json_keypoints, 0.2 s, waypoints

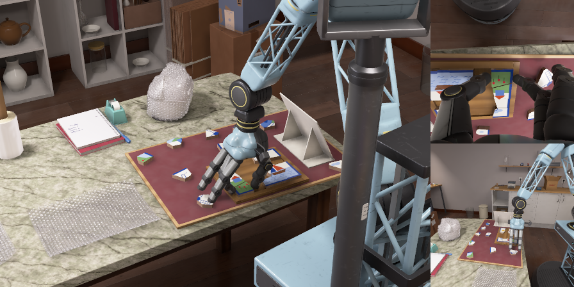R 515 2 803, 1 7 -100, 18 98 7, 46, tips 0 -36 176, 30 106 171, 0 33 178, -30 109 169. Base. Camera -690 913 1878, 70 -48 -53, -57 -82 -2
{"arm": {"points": [513.3, -6.3, 922.3, 508.6, -29.9, 800.3, 520.6, 34.3, 804.9], "thumb": [0.0, -35.7, 176.0], "index": [30.3, 106.2, 170.8], "middle": [0.0, 33.1, 178.4], "ring": [-30.3, 109.4, 169.2]}, "base": [0.0, 0.0, 0.000]}

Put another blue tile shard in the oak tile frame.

{"arm": {"points": [513.3, -6.3, 922.4, 508.2, -31.6, 800.2, 520.9, 35.9, 805.1], "thumb": [0.0, -37.3, 176.0], "index": [30.3, 111.2, 167.3], "middle": [0.0, 35.7, 178.4], "ring": [-30.3, 114.9, 165.2]}}
